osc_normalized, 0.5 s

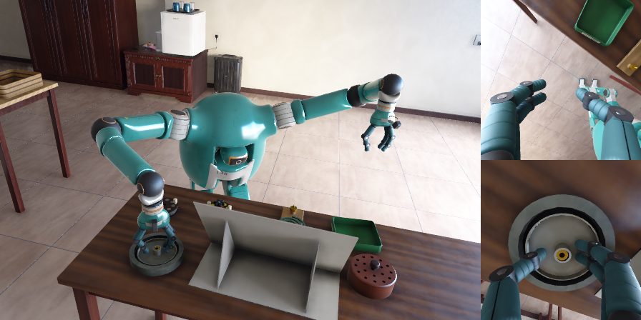R 555 -360 857, -2 1 -100, -1 100 1, 43, tips 0 -31 145, 12 29 147, -12 30 147. L 443 451 1080, 0 0 -100, 0 -100 0, 45, tips 0 32 145, 12 -30 147, -12 -30 147. Base. Camera 1423 -394 1633, -83 28 -47, 29 96 6

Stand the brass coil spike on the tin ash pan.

[-0.071, 0.088, 0.302, 0.000, 0.000, 0.000, 0.31, 0.000, 0.000, 0.000, 0.000, 0.000, 0.000, 0.000, 0.000, 0.000, 0.000, 0.000, 0.000, 0.000, 0.000, 0.000, 0.27, 0.000, 0.000, 0.000, 0.000, 0.000, 0.000, 0.000, 0.000, 0.000, 0.000, 0.000, 0.000]
